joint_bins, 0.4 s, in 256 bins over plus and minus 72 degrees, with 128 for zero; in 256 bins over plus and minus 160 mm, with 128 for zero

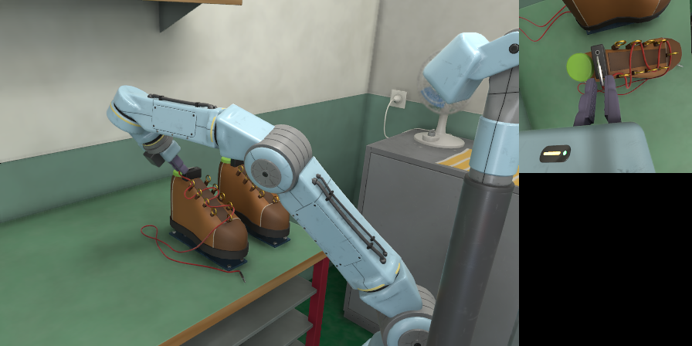R joints -38 37 -26 54 -66 126 -122, 595 141 203, 1 -61 -79, -100 -1 0, 13. Torso joints 339. Base. Camera -193 708 563, 64 -68 -36, -71 -70 5

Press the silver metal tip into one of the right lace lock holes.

111 141 109 139 92 130 128 46 128 128 128 128
